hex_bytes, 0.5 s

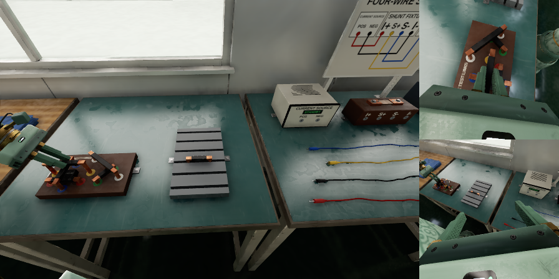R 282 102 132, -43 58 69, 80 -11 59, 110. L -445 429 334, 65 76 4, 5 0 -100, 15. Base. Camera 517, 0 71 71, 100 0 0

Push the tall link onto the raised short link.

8008008008008008000007EE8068247F17F47FFC6B800800800
